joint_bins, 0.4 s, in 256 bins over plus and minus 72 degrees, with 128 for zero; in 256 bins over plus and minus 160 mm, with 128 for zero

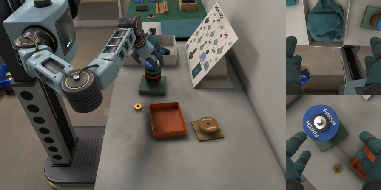R joints 85 48 -77 121 -100 75 -66, 461 -68 181, 31 34 -89, 76 -66 1, 83, tips 19 -50 131, 19 50 131, -19 50 131, -19 -49 131. L joints 147 33 -127 75 -47 103 -59, 479 232 397, 0 0 -100, 0 -100 0, 112, tips 19 66 131, 19 -66 131, -19 -66 131, -19 66 131. Torso joints 651. Base. Camera 456 -877 716, -3 75 -66, 100 1 -3

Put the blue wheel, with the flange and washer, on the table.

135 101 120 130 89 156 207 191 128 128 128 128 128 128 128 128 128 128 128 128 128 128 128 128 128 128 128 255 128 128 128 128 128 128 128 128 128 128 128 128 127 128 128 128
